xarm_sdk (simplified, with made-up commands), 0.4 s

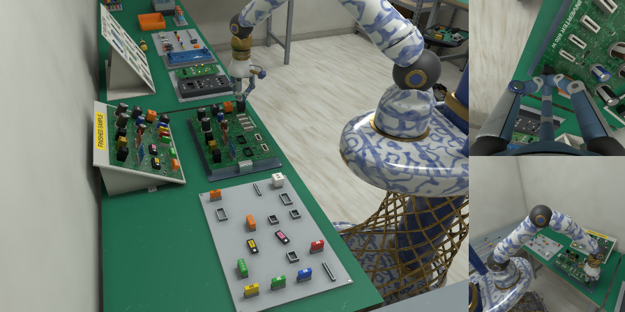R 466 -316 78, 1 0 -100, 99 16 1, 0, tips 0 -6 147, 6 4 147, -7 4 147. Base. Camera 632 792 697, -10 -78 -62, -99 14 -2
arm.set_servo_cartesian([465.9, -316.3, 77.7, 179.4, 0.3, 99.2])
arm.set_gripper_position(0)
arm.move_thumb(0.0, -6.4, 146.9)
arm.move_index(5.9, 3.8, 147.0)
arm.move_middle(-6.9, 4.1, 146.8)
base.move(0.0, 0.0, 0.0)

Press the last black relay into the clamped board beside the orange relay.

arm.set_servo_cartesian([466.1, -315.9, 74.1, 179.7, 0.0, 99.2])
arm.move_thumb(0.0, 3.8, 141.6)
arm.move_index(-8.0, -4.4, 139.1)
arm.move_middle(4.5, -2.7, 139.6)
base.move(0.1, 0.0, 0.0)
